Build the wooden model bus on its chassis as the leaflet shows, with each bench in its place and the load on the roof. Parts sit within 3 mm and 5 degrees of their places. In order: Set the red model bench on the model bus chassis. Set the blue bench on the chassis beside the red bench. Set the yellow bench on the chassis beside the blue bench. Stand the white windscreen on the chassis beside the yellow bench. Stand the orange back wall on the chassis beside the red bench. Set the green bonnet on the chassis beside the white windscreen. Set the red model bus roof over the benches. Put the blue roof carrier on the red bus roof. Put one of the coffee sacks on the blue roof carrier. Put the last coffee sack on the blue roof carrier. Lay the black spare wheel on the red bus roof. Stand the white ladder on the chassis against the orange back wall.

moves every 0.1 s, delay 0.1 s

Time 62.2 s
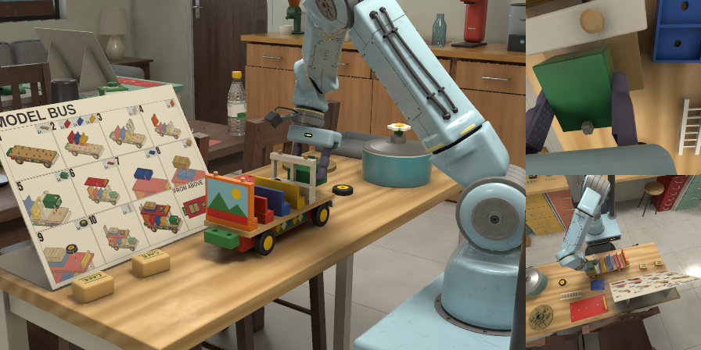C516 R518591584480594473421500561053e537499529

hold
R499501500
R498503499
R497504499
R497504499
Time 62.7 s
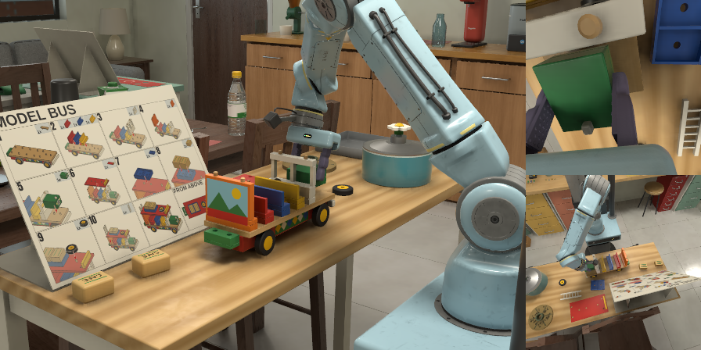C516 R518592584479594473421500561053e537499529

R499505499
R500505499
R500505500
R500506500
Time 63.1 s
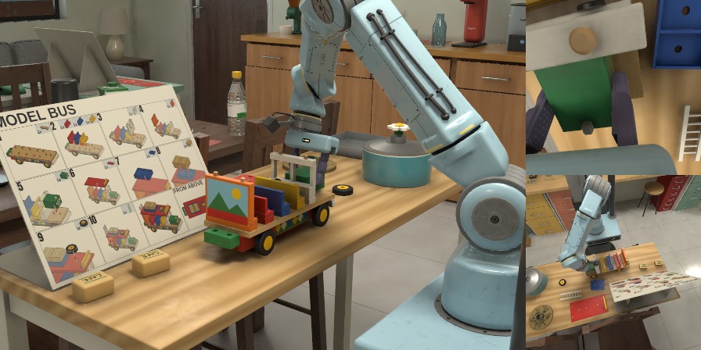C516 R517594583479594473421500561053e535501530

R500506500
R500506500
R500505500
R500500500
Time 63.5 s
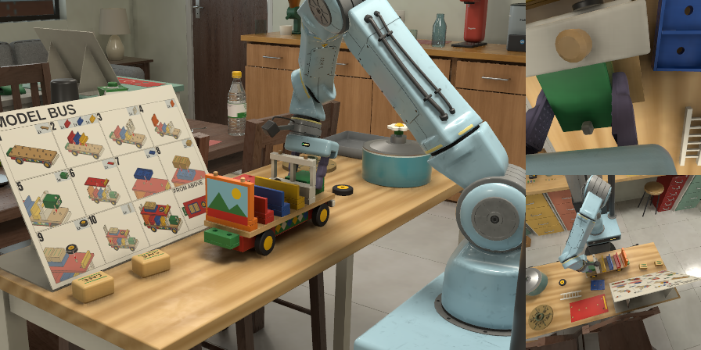C516 R517596583479594473421500561053e535501531

hold
hold
hold
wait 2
R500500500500500500510
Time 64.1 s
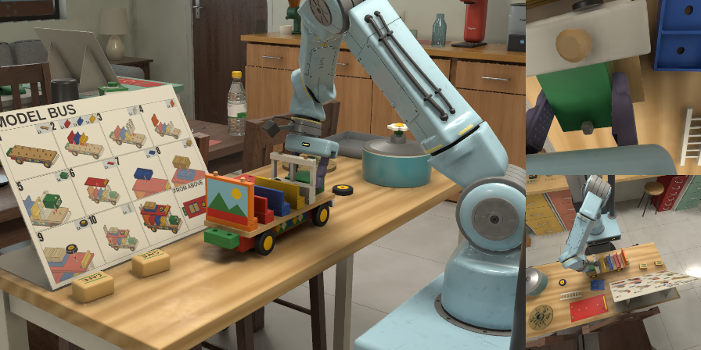C516 R517596583479594473421500561053e535501530

hold
hold
hold
hold
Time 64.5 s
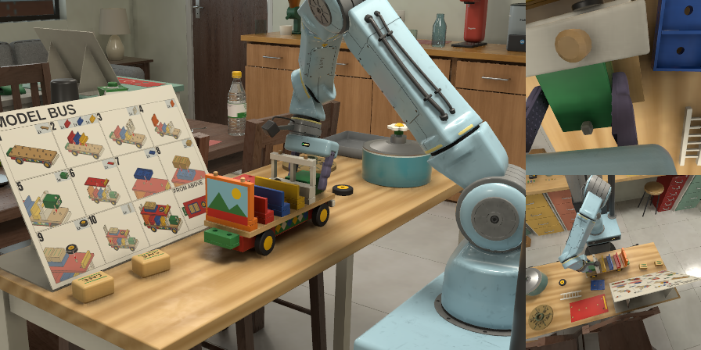C516 R517596583479594473421500561063e535501530

hold
R499499501
R498497502
R499489501
R500480500
R500477502500501500500
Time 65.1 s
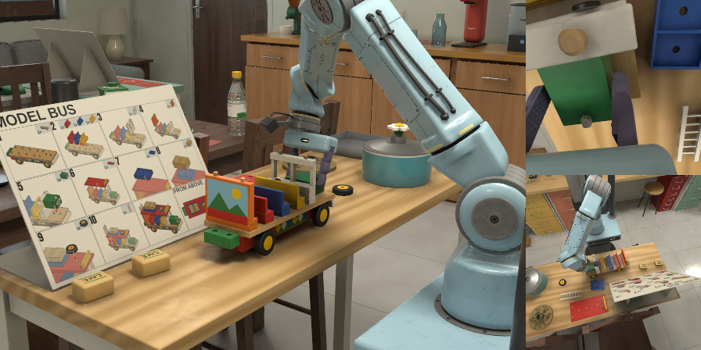C516 R517593584480594473421500561063e536501530

R500480506501504499503
R499485515501512498500
R498490524502520497500
R495495531503525497500
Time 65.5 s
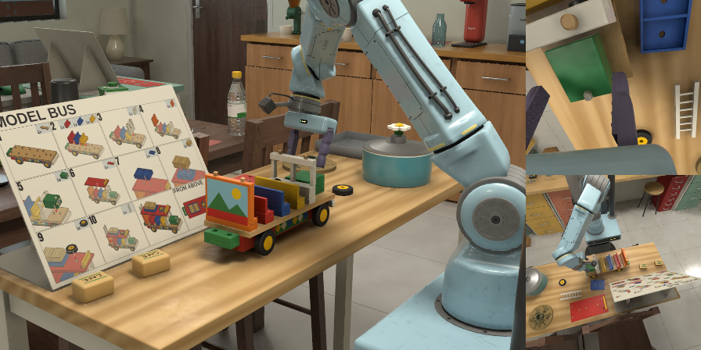C516 R516585588478595477429501570066e538498528

R491497534503529497500
R486498533503530498500
R482500530503530500500e476522503
R478502527503531501500
